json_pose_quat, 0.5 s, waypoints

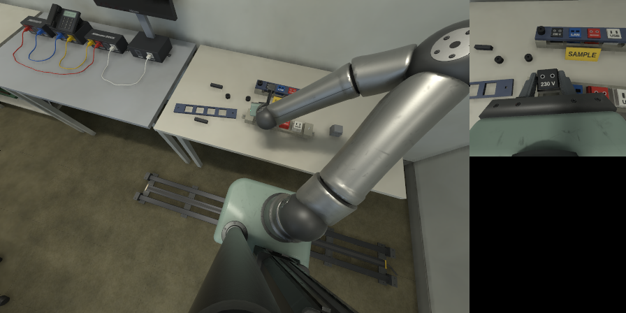R 479 183 101, 75 13 -65, 17 -98 0, 44. Base. Camera -14 166 688, 35 11 -93, 29 -96 0
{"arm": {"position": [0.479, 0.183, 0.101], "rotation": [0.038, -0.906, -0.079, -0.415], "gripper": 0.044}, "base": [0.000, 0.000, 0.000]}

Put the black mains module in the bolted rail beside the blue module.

{"arm": {"position": [0.470, 0.178, 0.062], "rotation": [-0.002, -0.909, 0.002, -0.417], "gripper": 0.034}, "base": [0.000, 0.001, 0.000]}
